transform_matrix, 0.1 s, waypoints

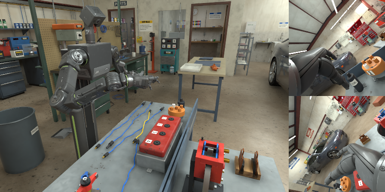R 567 -208 425, 12 99 6, 97 -11 -23, 52, tips 13 -7 104, 13 79 106, 5 37 62, -9 34 56, -18 33 50. L 445 210 239, 69 8 -72, -71 -8 -70, 52, tips 13 7 104, 13 -79 106, 5 -37 62, -9 -33 56, -18 -33 50. Base. Camera 894 -1053 647, -37 86 -35, 92 39 -2
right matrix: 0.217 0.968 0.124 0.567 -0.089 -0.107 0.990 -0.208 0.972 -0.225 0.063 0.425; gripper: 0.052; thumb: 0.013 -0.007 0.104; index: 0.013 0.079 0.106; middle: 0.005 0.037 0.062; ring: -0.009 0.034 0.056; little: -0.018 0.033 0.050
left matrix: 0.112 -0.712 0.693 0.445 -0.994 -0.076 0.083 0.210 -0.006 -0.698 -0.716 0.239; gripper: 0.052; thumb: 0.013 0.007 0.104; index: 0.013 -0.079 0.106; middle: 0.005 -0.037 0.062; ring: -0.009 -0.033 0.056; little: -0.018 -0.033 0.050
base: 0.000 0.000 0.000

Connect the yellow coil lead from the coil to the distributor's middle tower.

right matrix: 0.101 0.977 0.188 0.559 0.148 -0.201 0.968 -0.183 0.984 -0.070 -0.165 0.356; gripper: 0.035; thumb: 0.013 0.004 0.105; index: 0.013 0.065 0.106; middle: 0.005 0.036 0.064; ring: -0.009 0.033 0.056; little: -0.017 0.033 0.050
left matrix: 0.151 -0.762 0.630 0.441 -0.985 -0.059 0.164 0.207 -0.087 -0.645 -0.759 0.221; gripper: 0.035; thumb: 0.013 -0.004 0.105; index: 0.013 -0.064 0.105; middle: 0.005 -0.036 0.062; little: -0.017 -0.033 0.050
